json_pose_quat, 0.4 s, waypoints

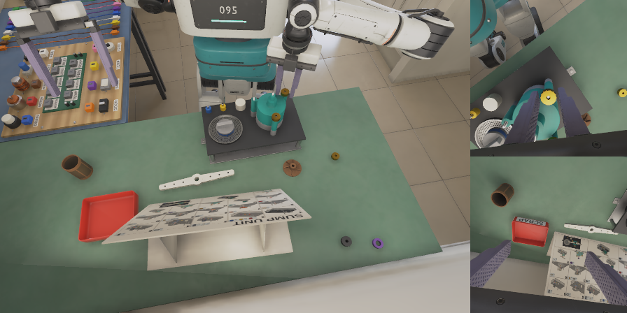R 418 -321 1124, 46 14 -88, -30 95 0, 128. L 271 179 973, 1 0 -100, 21 98 0, 32. Base. Camera 800 94 1572, -44 -7 -90, -9 100 -3
{"right": {"position": [0.418, -0.321, 1.124], "rotation": [0.245, -0.146, 0.958, 0.036], "gripper": 0.128}, "left": {"position": [0.271, 0.179, 0.973], "rotation": [0.003, 0.108, 0.994, 0.002], "gripper": 0.032}, "base": [0.000, 0.000, 0.000]}

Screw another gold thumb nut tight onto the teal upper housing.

{"left": {"position": [0.271, 0.178, 0.972], "rotation": [0.002, -0.322, 0.947, 0.000]}}
